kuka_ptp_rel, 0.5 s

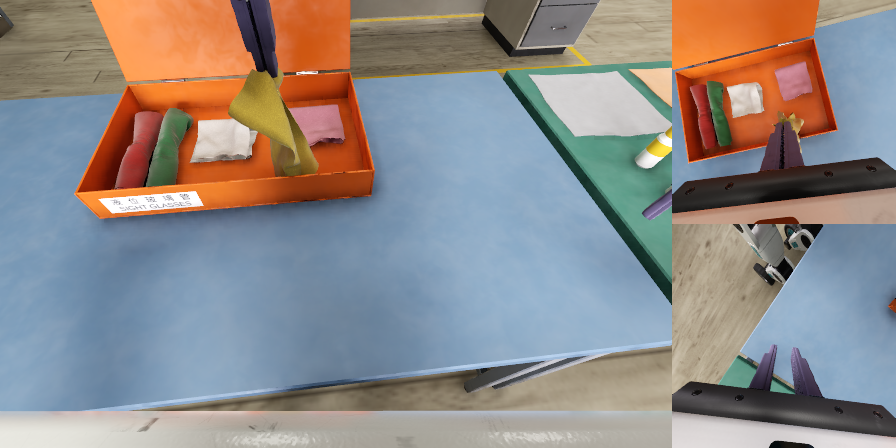R joints 143 78 -122 121 -71 102 -81, 334 -358 197, 0 0 -100, 84 55 0, 27. L joints 106 22 -84 83 -93 95 62, 563 93 238, 31 1 -95, 3 -100 0, 3. Torso joints 303. Base. Head 0 55. Camera 142 0 461, 57 0 -82, 0 -100 0

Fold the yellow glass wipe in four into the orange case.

L: GRIP(0.2)
